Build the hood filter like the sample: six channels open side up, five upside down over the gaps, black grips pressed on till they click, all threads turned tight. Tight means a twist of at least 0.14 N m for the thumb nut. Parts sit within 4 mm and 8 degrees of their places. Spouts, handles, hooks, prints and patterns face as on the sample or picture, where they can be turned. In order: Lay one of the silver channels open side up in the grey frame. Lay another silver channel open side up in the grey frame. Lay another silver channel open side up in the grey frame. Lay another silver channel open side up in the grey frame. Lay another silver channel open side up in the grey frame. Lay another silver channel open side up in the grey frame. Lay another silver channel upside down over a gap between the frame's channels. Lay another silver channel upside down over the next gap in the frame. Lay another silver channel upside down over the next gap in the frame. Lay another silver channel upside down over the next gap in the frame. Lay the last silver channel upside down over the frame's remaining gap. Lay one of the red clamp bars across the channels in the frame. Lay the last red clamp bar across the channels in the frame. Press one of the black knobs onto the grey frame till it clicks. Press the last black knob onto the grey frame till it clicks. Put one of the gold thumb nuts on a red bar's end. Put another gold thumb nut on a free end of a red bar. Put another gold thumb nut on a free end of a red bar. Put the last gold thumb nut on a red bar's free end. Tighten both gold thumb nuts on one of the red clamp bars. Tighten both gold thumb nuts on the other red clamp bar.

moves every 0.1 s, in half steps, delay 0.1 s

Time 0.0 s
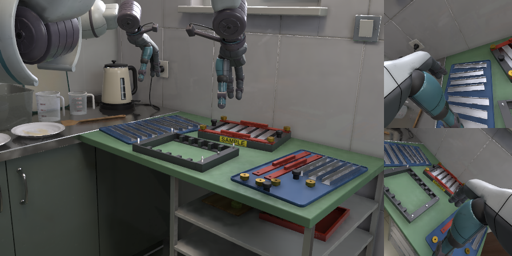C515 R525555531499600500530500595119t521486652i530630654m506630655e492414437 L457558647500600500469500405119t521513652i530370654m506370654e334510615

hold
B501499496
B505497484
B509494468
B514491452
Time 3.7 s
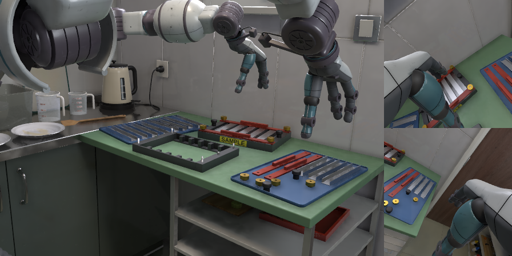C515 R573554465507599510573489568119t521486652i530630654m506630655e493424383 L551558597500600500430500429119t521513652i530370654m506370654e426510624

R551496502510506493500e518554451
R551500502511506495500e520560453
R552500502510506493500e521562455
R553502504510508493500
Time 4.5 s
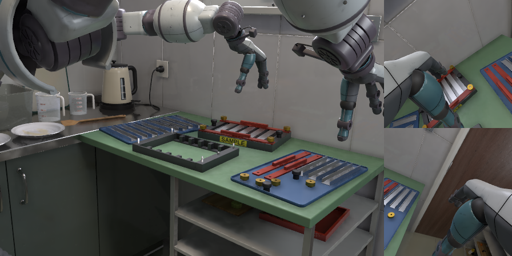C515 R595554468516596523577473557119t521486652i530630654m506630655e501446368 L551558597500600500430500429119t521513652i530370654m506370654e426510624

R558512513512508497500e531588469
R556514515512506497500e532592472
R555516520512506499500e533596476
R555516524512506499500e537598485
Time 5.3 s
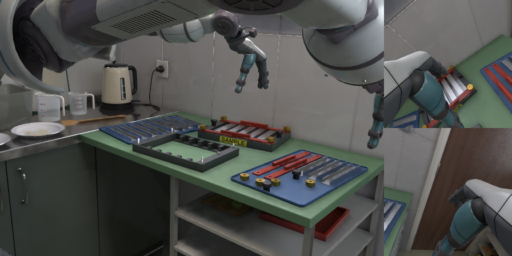C515 R617560477518591537582465545119t521486652i530630654m506630655e516481361 L551558597500600500430500429119t521513652i530370654m506370654e426510624

R542522555510502506500e541594522
R538522562510500506500e541590528
R535524567510498506500e543588536
R533520574510496506500
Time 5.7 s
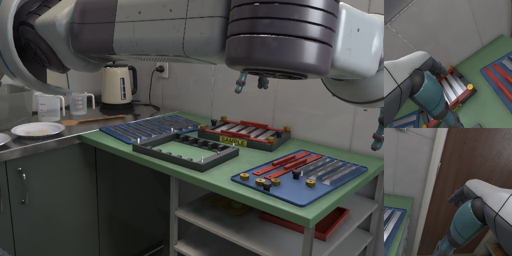C515 R625565489514589543584466543119t521486652i530630654m506630655e524501365 L551558597500600500430500429119t521513652i530370654m506370654e426510624

R530522577508496506500
R527528575502494506500e543576558
R528534569493490504500
R528540563484486502500
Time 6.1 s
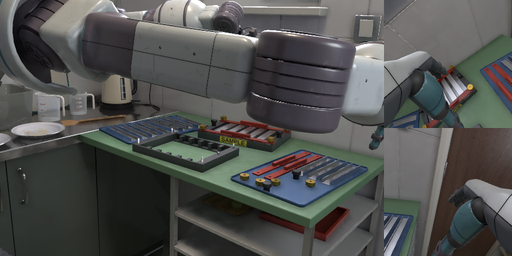C515 R630570504508589546584469545119t521486652i530630654m506630655e533518375 L551558597500600500430500429119t521513652i530370654m506370654e426510624

R522552558475480501500
R516554551469474500500
R510548551469470500500e538538585
R501540554469466500500e537528587
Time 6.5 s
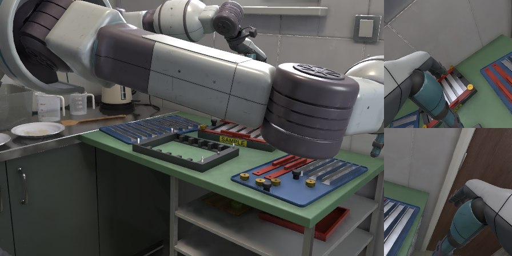C515 R634580515501595530576479562119t521486652i530630654m506630655e541530391 L551558597500600500430500429119t521513652i530370654m506370654e426510624

R493530558471460502500e533522588
R484526563473456501500e532522593
R480516564477454500500e527514588
R475510565482452501500e525508591
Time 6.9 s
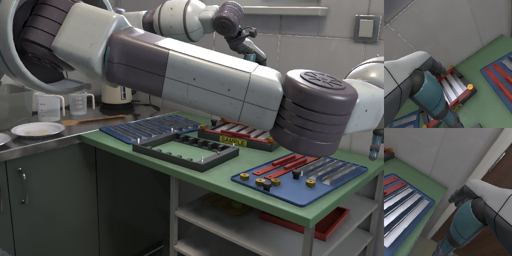C515 R632587528494599509551495586119t521486652i530630654m506630655e549536413 L551558597500600500430500429119t521513652i530370654m506370654e426510624

R472504564484452500500e523504589
R468502563485450500500e518502588
R467502561487450499500e515498585
R469500559491450498500e512496582
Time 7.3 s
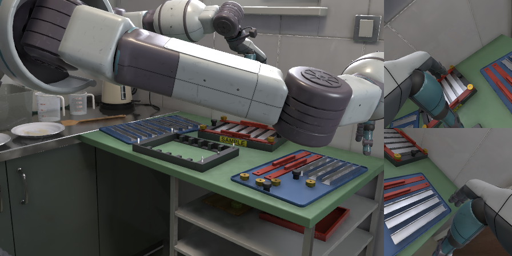C515 R626587538493600498523504597119t521486652i530630654m506630655e553537427 L551558597499600500430500429119t521513652i530370654m506370654e426510624

R468500557493452498500e512494580
R469496554493454498500e507490577
R469492552496454499500e504488574
R470488550498456499500e503488572
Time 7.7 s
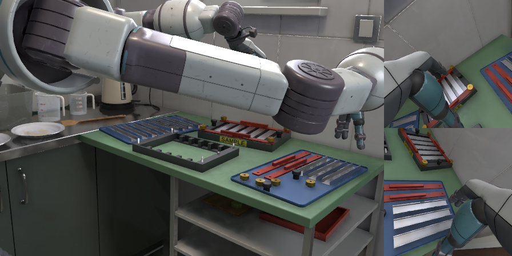C515 R620587549497600491490508599119t521486652i530630654m506630655e555536443 L551558597500600500430500429119t521513652i530370654m506370654e426510624

R471490545499458498500e501490564
R473486543499462498500e500486560
R476484540499464498500e500484558
R475484538502466499500e499484554
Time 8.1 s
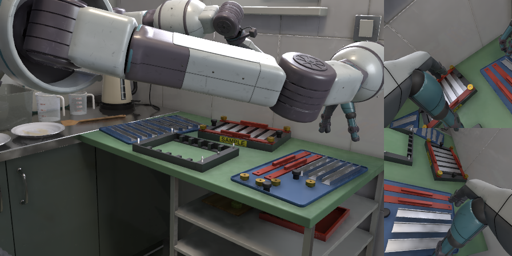C515 R614584558501600491462509592119t521486652i530630654m506630655e555533456 L551558597500600500430500429119t521513652i530370654m506370654e426510624

R476484534502468499500e497486549
R480484531502472499500e498484544
R481486528502474499500
R484488523502478499500
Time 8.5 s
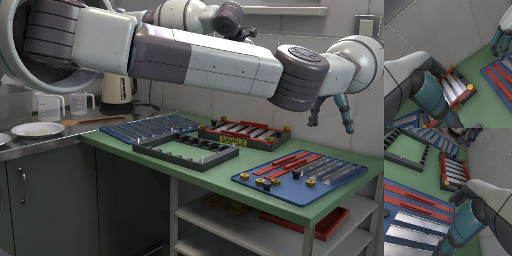C515 R610581565503600493443508582119t521486652i530630654m506630655e555530466 L551558597500600500430500429119t521513652i530370654m506370654e426510624

R485486521502480499500
R488488516502484499500
R491490513502488499500
R493494510502492501500
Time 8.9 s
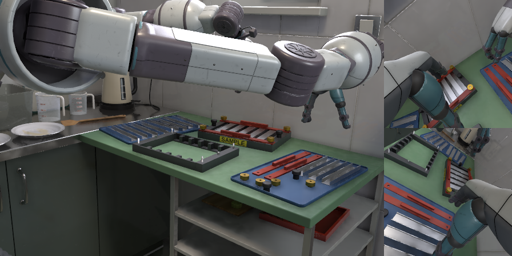C515 R607579569504600495432507573119t521486652i530630654m506630655e554529472 L551558597500600500430500429119t521513652i530370654m506370654e426510624

R495496505501494502500
hold
R501500502
hold
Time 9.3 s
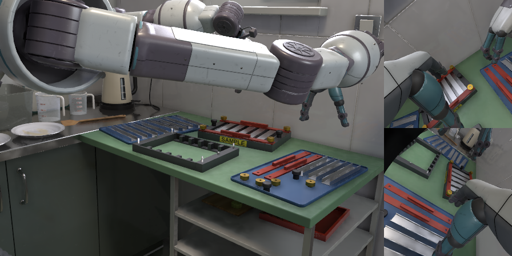C515 R606578570504600496430506571119t521486652i530630654m506630655e553528474 L551558597500600500430500429119t521513652i530370654m506370654e426510624

hold
hold
Re501492496
Re502482493
Re504472491
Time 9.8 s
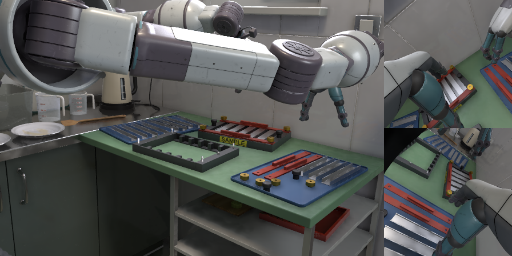C515 R606578570504600495430506571119t521486652i530630654m506630655e553528474 L551558597500600500430500429119t521513652i530370654m506370654e426510624

R500498500e504470491
Re504470493
Re505468495
Re503468495
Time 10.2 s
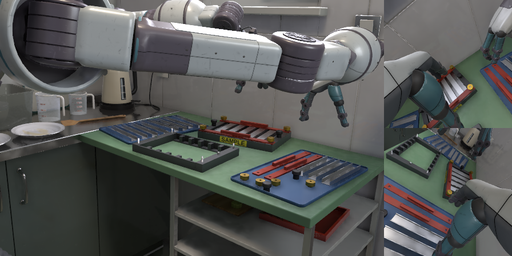C515 R606578570504600495430506571119t521486652i530630654m506630655e554522473 L551558597500600500430500429119t521513652i530370654m506370654e426510624

R502498499502500499500e505468496
R500498500e503476495
hold
R500500500500500500500
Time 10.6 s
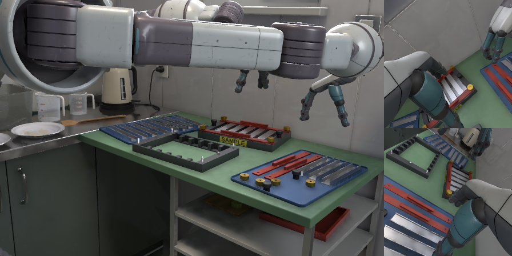C515 R606578570504600496430506571119t521486652i530630654m506630655e555516472 L551558597500600500430500429119t521513652i530370654m506370654e426510624

hold
hold
hold
Rt500501500i500499500m500499500 L493500510t500499500i500501500m500501500
